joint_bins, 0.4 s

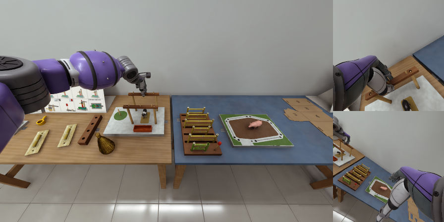R joints -4 83 91 121 102 -115 27, 274 -400 471, 0 0 -100, 100 0 0, 96, tips 15 -12 123, 21 106 124, 4 106 125, -13 107 122. L joints 115 27 -108 66 70 -47 55, 692 134 169, 1 -6 -100, -100 -3 -1, 11, tips 15 -30 125, 23 -56 125, 6 -57 125, -10 -43 56. Torso joints 460. Base. Head 0 45. Camera 154 0 550, 71 0 -70, 0 -100 0

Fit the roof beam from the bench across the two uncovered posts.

128 128 128 128 128 128 128 255 128 128 128 128 128 128 128 128 128 128 128 128 128 128 128 128 128 128 128 45 127 138 130 129 121 129 129 122 129 128 128 128 128 128 128 128 128 128
